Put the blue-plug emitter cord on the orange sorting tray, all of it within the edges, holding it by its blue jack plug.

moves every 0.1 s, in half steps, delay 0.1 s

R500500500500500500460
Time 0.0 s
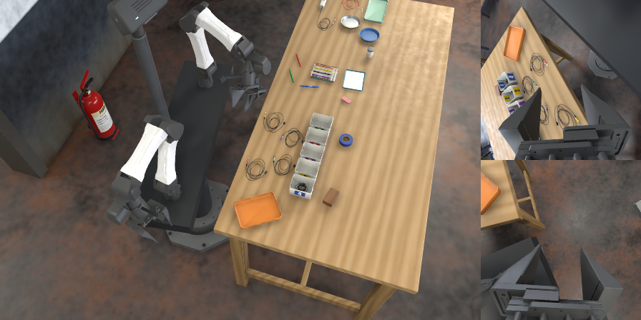C557 R424854401538590479439507421075 L483854539494582443435540564075

R515500505493488504460
R540500510484470513460
R563502516475452521472
R578504521469440525500
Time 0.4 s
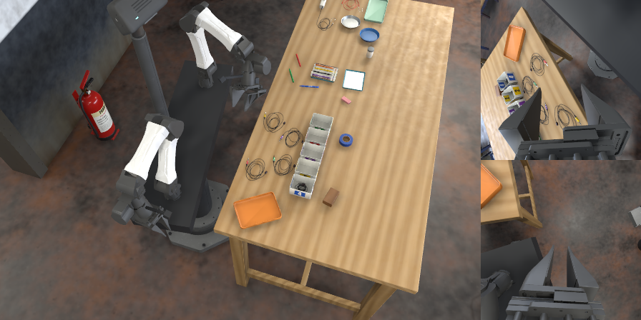C557 R430854402535591477454495411013 L483854539494582443435540564075

R587502524467434526500
R593500525470430524500
R600500528471426521500
R604502530473426520500
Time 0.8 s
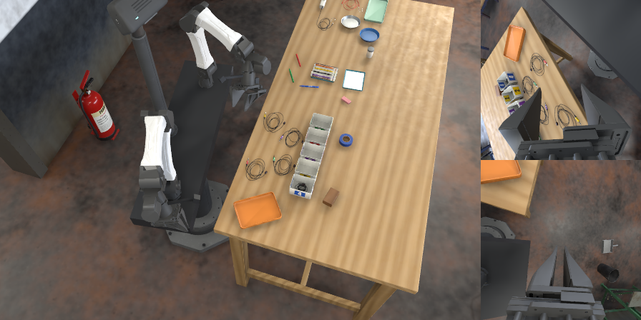C557 R448854407531592474503472404013 L483854539494582443435540564075

R606502531474426519500
R605504532476426518500
R607504532477426515500
R615504537477424515500
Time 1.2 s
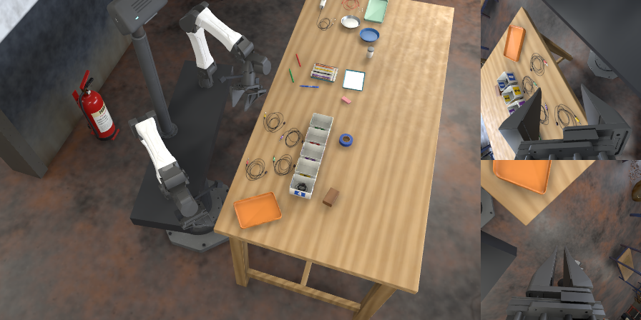C557 R469856413532591476555461426013 L483854539494582443435540564075

R615506537477426515500
R614510542477426515500
R614514547475426514500
R614514550475424514500
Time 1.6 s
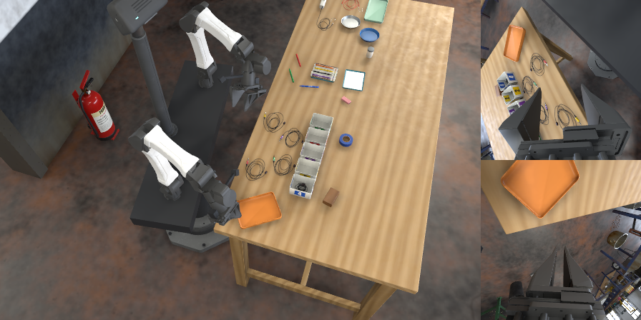C557 R491857421535591479587460470013 L483854539494582443435540564075

R616514553474424515500
R619516558469426515500
R622518566467426515500
R622522573465426516500
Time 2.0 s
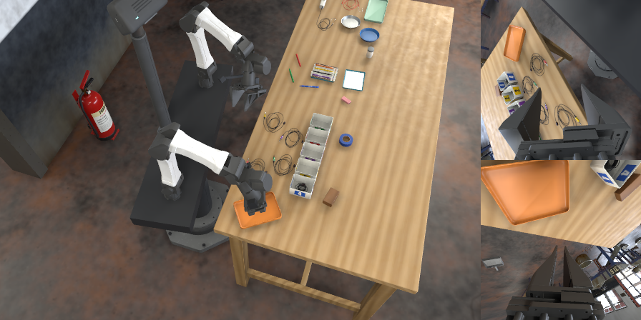C557 R514860432535591479592470524013 L483854539494582443435540564075

R616526579463428517500
R607530583463430520500
R598532587462434522500
R595534586460438524500
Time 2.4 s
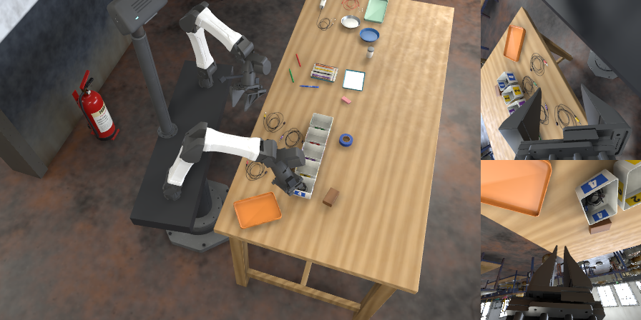C557 R537865447536589473571493570013 L483854539494582443435540564075

R579532577464446521500
R559528561470458520500
R535516539480472513500
R515508519
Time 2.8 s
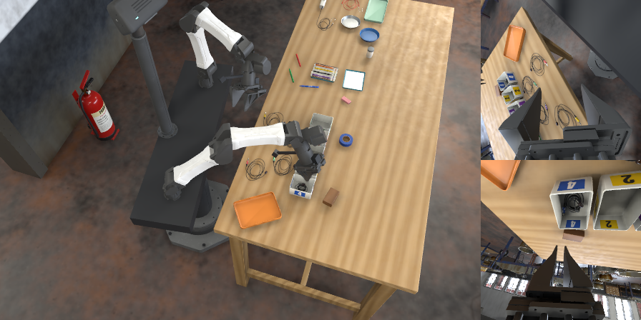C557 R550870459534587465547516587013 L483854539494582443435540564075

R501500509
hold
hold
R506494498
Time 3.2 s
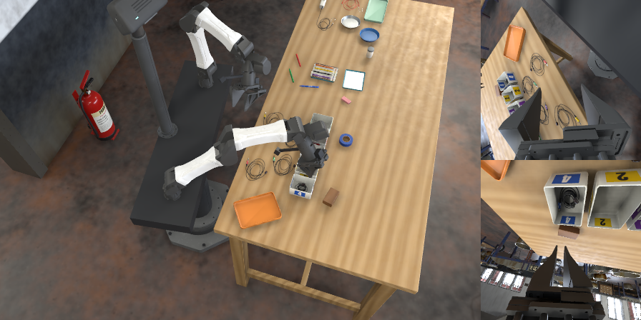C557 R549872460532588465545519587013 L483854539494582443435540564075

R506506494501498497500
R502522492503496501500
R496546486503496508500
R485568481504496517500
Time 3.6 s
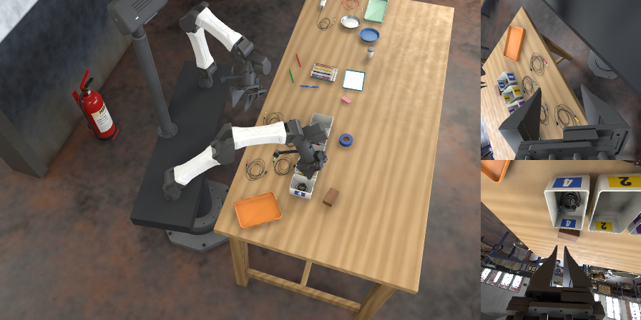C557 R550873459534588466544517588013 L483854539494582443435540564075

R481572479503496519500
R486558483504496517500
R491536489
hold
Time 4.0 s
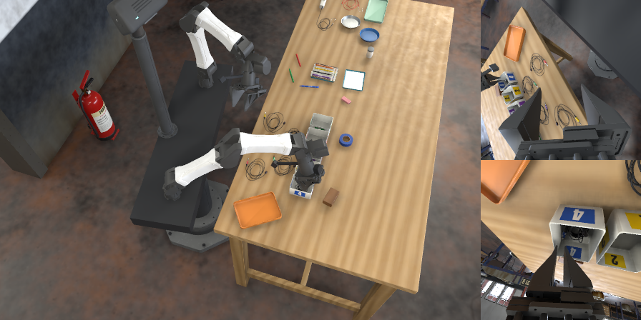C557 R548885456525592469540519590013 L483854539494582443435540564075

hold
hold
R502500499
hold
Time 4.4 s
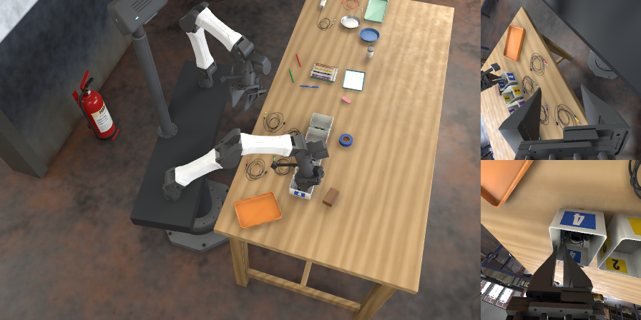C557 R547885456525592469540519590013 L483854539494582443435540564075

hold
hold
R511510491502504496500
R519522485502506492500
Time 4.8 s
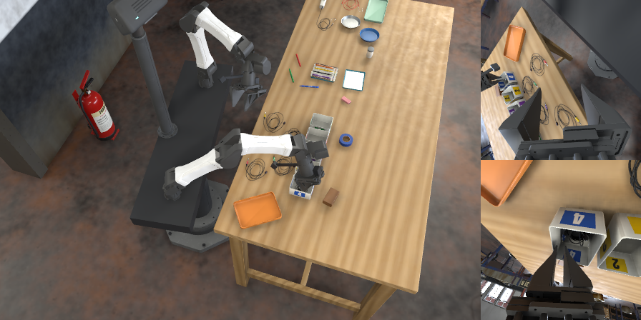C557 R548885456525592469540519590013 L483854539494582443435540564075

R517530486502504492500
R504536492
R498534494
R501530494
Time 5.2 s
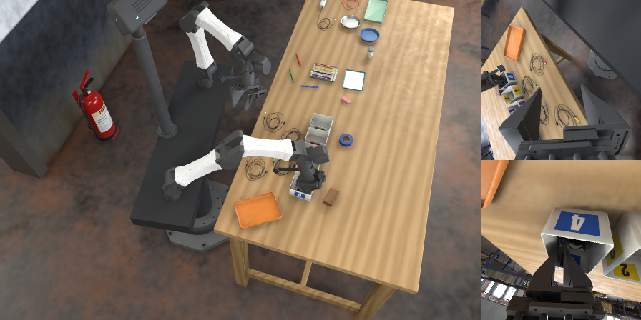C557 R550890454528591469543517589013 L483854539494582443435540564075

R501530497
R496534498
R493530497
hold
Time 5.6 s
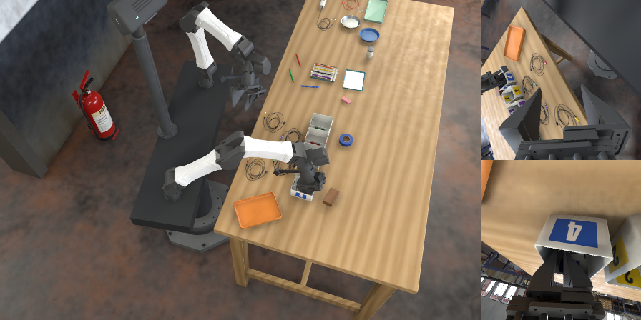C557 R552893454531590469543515589013 L483854539494582443435540564075

R489526495
hold
hold
R489524498
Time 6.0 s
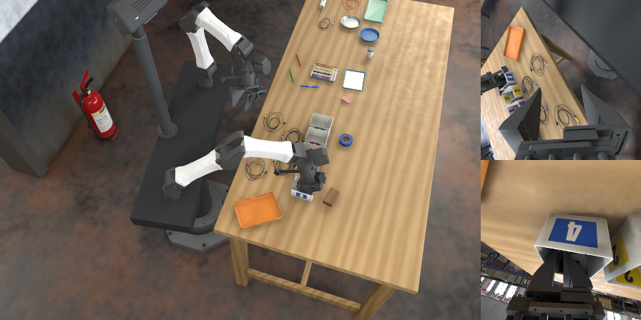C557 R552893453531590469543515589013 L483854539494582443435540564075

hold
hold
hold
R492506498
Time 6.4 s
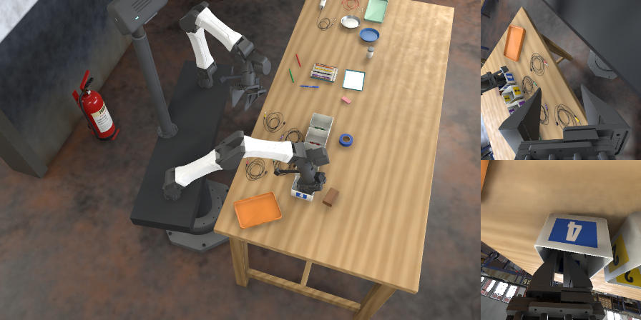C557 R552893453531590469543515589013 L483854539494582443435540564075

R496488498
R501474494494500509500
R505466497488500508500
R504470492
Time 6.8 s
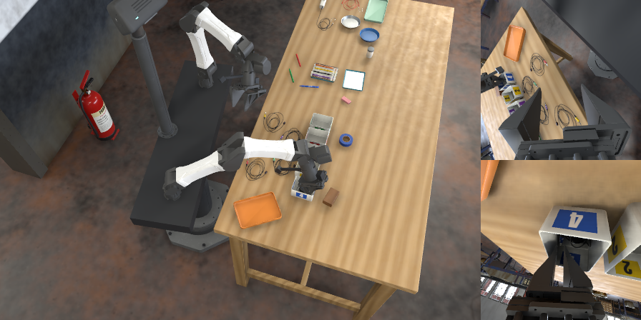C557 R551890453526591467542520588013 L483854539494582443435540564075

hold
hold
hold
R506496498
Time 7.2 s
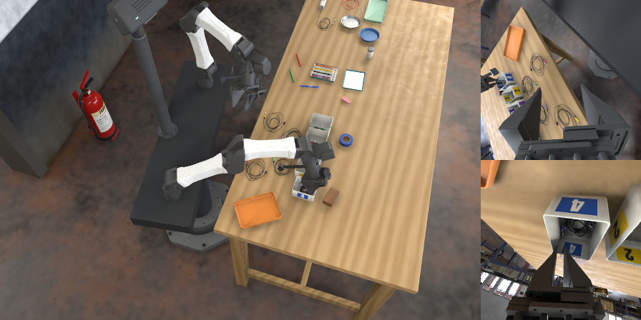C557 R550890452523591465542524588013 L483854539494582443435540564075

R511494495
R515496497
R507518496
R494538494
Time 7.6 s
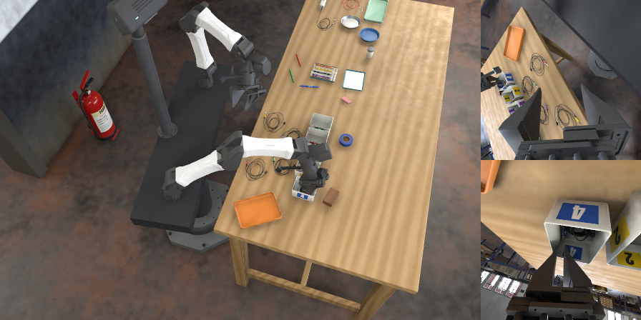C557 R552890452528589465543521588013 L483854539494582443435540564075

R489536495
R495534496
R494540494
R491538494498500508500
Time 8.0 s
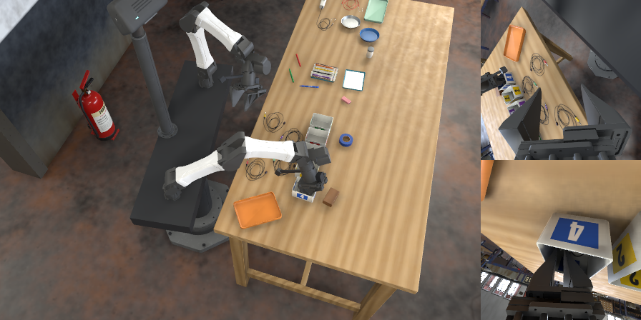C557 R553893452529589465543521588013 L483854539494582443435540564075

R489534495
hold
hold
R486532497501500509487
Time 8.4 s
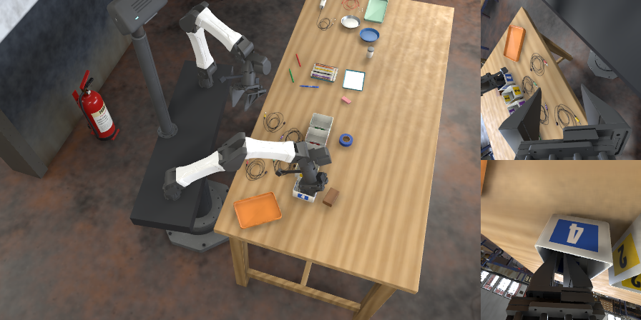C557 R553893452529589464543521588013 L483854539494582443435540564075

hold
hold
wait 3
R488506500499498506500
R489480502498498504500
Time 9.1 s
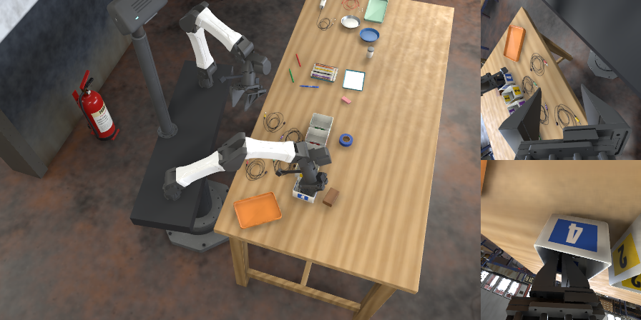C557 R553893452529589464543521588007 L483854539494582443435540564075

R488454500497500502500
R494428506498498497500
R501410509496498491500
R505400508498498487500
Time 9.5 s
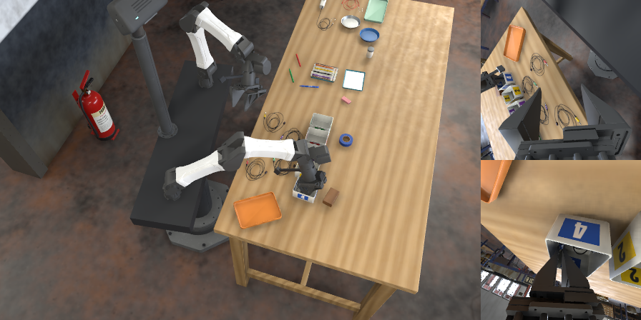C557 R551888452527589463542524588007 L483854539494582443435540564075

R504392507502494477500
R499380506508488468500
R484366508512482463500
R482354505513480458500
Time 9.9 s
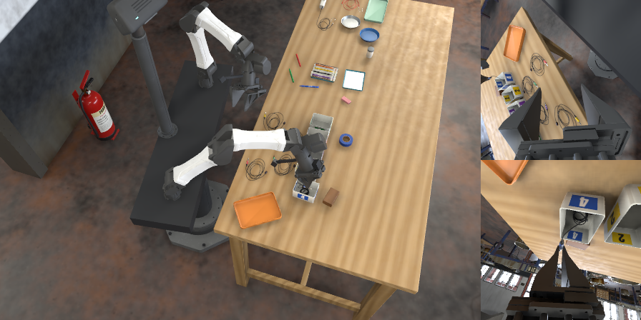C557 R551864453544584468540514590007 L483854539494582443435540564075

R469346496509480458500
R461344492501480461500
R454344492492482462500
R450346492488482460500
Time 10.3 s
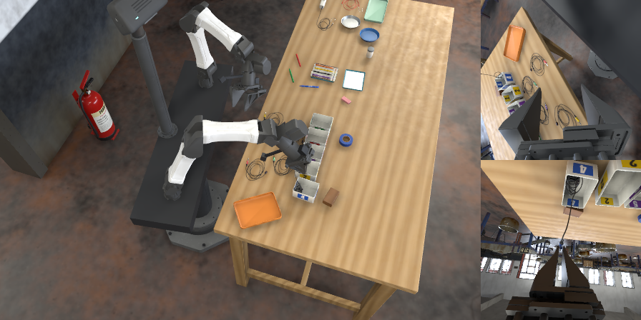C557 R546832453572566479529499596007 L483854539494582443435540564075

R444350491488482453500
R440346496487482444500
R434346498489484440500
R430348496489484440500
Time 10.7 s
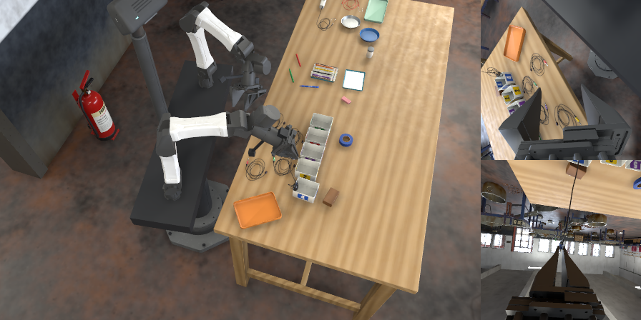C557 R536802453592536484517499599007 L483854539494582443435540564075

R426352493492482443500
R425354492492484443500
R422352494489492443500
R420356498485500445500
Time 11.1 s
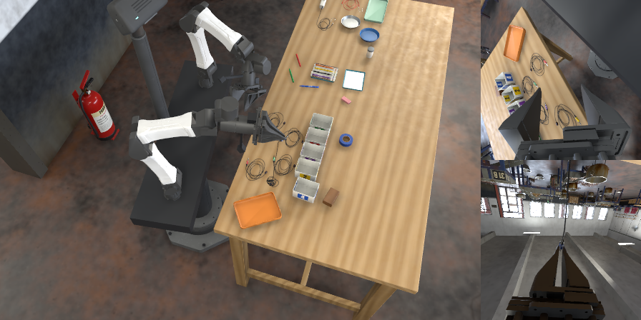C557 R522773451600495494506500600007 L483854539494582443435540564075

R422356498479506447500
R427358495474512445500
R431358497467516445500
R435356495461520444500
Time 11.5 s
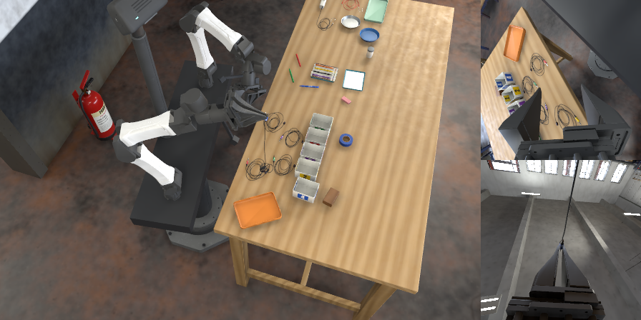C557 R509747451592460493512512599007 L483854539494582443435540564075

R436356494463526443500
R439358495465530444500
R447364496467532445500
R458372499469532446500
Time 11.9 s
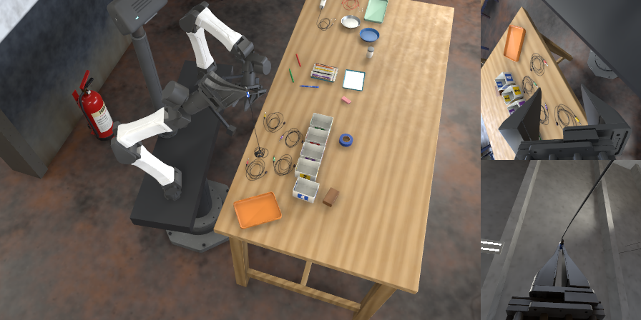C557 R497720450570428493536527589007 L483854539494582443435540564075

R472366501478526445500
R482358505484516443500
R484358505489508443500
R486380507491504451500
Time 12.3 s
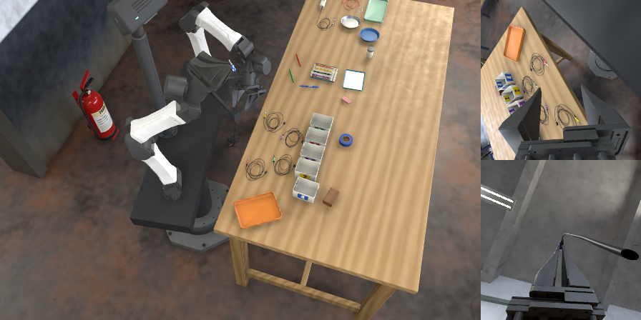C557 R492693450536407496559519578007 L483854539494582443435540564075

R487426502495502467500
R486472500496502483500
R484492498
R484494498
